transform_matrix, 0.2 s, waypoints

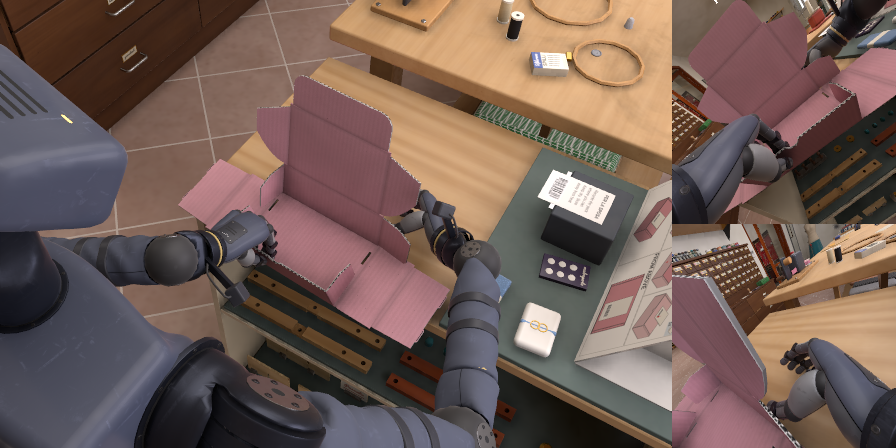R 625 -84 845, -16 87 -46, 98 18 0, 58, tips 15 10 125, 21 84 125, 4 83 125, -13 84 122, -27 85 109. L 439 39 842, 32 -5 -95, -93 14 -33, 0, tips 14 -40 124, 21 -51 125, 6 -51 125, -13 -50 123, -28 -50 110. Base. Camera -100 -395 1800, 54 30 -78, 52 -86 3
right matrix: -0.088 0.983 -0.162 0.625 0.454 0.184 0.872 -0.084 0.887 0.003 -0.462 0.845; gripper: 0.058; thumb: 0.015 0.010 0.125; index: 0.021 0.084 0.125; middle: 0.004 0.083 0.125; ring: -0.013 0.084 0.122; little: -0.027 0.085 0.109
left matrix: -0.150 -0.935 0.323 0.439 -0.989 0.141 -0.051 0.039 0.002 -0.327 -0.945 0.842; gripper: 0.000; thumb: 0.014 -0.040 0.124; index: 0.021 -0.051 0.125; middle: 0.006 -0.051 0.125; ring: -0.013 -0.050 0.123; little: -0.028 -0.050 0.110
base: 0.000 0.000 0.000

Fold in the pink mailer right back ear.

right matrix: -0.069 0.983 -0.171 0.615 0.386 0.184 0.904 -0.066 0.920 -0.003 -0.392 0.848; gripper: 0.050; thumb: 0.015 0.013 0.124; index: 0.021 0.079 0.125; middle: 0.004 0.078 0.125; ring: -0.013 0.079 0.122; little: -0.027 0.081 0.109
left matrix: -0.149 -0.934 0.324 0.439 -0.989 0.140 -0.051 0.039 0.002 -0.328 -0.945 0.843; thumb: 0.010 -0.078 0.102; index: 0.018 -0.024 0.110; middle: 0.005 -0.046 0.123; ring: -0.012 -0.043 0.119; little: -0.026 -0.047 0.109
